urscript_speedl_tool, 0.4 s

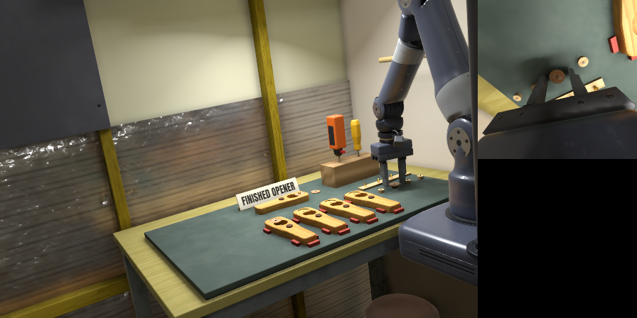R 408 398 1253, 0 100 0, -98 0 -22, 44. Base. Camera 437, -3 20 98, 99 15 0

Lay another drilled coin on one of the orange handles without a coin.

speedl(in_tool([-0.001, 0.001, 0.004, 0.00, 0.00, 0.00]), a=5)
rq_move(153)
set_base([0.000, 0.000, 0.000])
